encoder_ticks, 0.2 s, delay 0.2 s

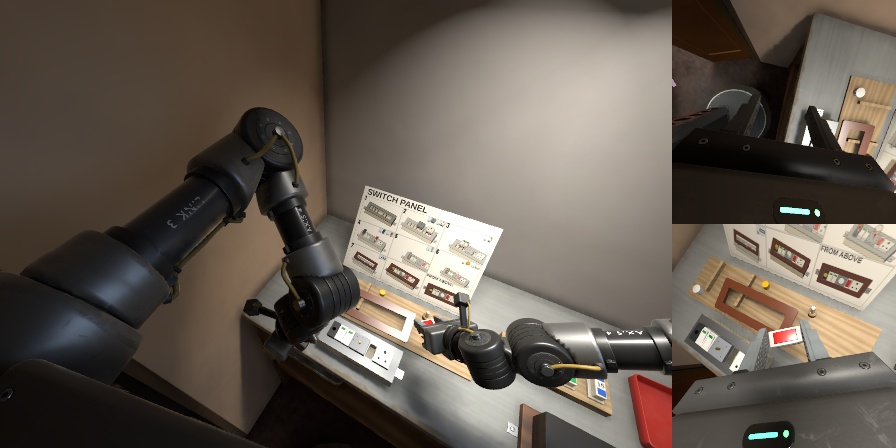R joints 74 33 -125 118 -6 -56 -74, 485 -117 146, 59 33 -74, 46 -89 -2, 44. L joints 94 -1 -133 133 -73 -16 116, 331 206 184, 9 34 -94, 97 -24 0, 64. Torso joints 935. Base. Camera 129 22 794, 68 20 -70, 28 -96 0
2888,2420,629,3391,1982,1408,1210,44,3120,2041,530,3558,1218,1863,3372,64,935,0,0,2048

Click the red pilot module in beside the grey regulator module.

2841,2420,650,3357,2050,1565,974,34,3120,2042,530,3557,1218,1863,3371,64,935,0,0,2048
